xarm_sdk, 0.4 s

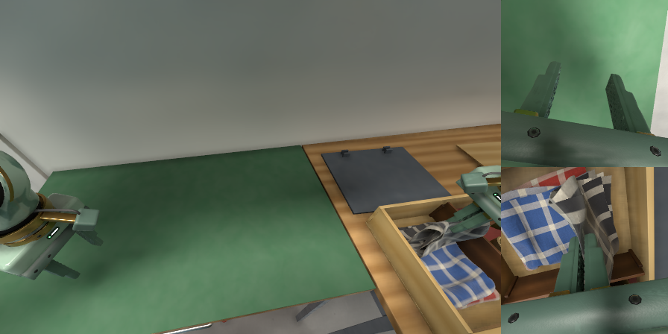R 298 -460 123, 7 2 -100, 100 -3 7, 3. L 369 269 112, 1 1 -100, -93 37 0, 49. Base. Head -10 46. Camera 180 -14 492, 68 -12 -72, -17 -98 0
right.set_servo_cartesian([298.5, -459.7, 123.5, 175.9, -1.4, 88.5])
right.set_gripper_position(26)
left.set_servo_cartesian([369.1, 269.0, 112.0, -179.9, 0.5, -111.7])
left.set_gripper_position(375)
base.move(0.0, 0.0, 0.0)
head.move(-10.1, 45.9)

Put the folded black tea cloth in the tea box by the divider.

right.set_servo_cartesian([276.5, -459.7, 98.7, 174.4, -2.2, 88.3])
right.set_gripper_position(0)
left.set_servo_cartesian([369.2, 269.2, 111.9, -179.9, 0.5, -111.6])
base.move(0.0, 0.1, 0.0)
